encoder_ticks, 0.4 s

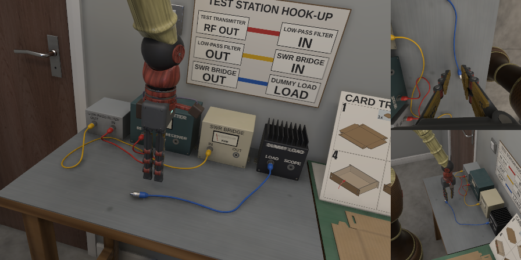R joints 15 21 37 95 0 26 -115, 534 -132 89, 0 0 -100, -98 -18 0, 30. Torso joints 315. Camera 21 -377 495, 85 27 -46, 35 -93 11
2216,2289,2466,3133,2050,2348,737,30,315

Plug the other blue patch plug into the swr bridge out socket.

2197,2279,2484,3156,2050,2320,615,30,315
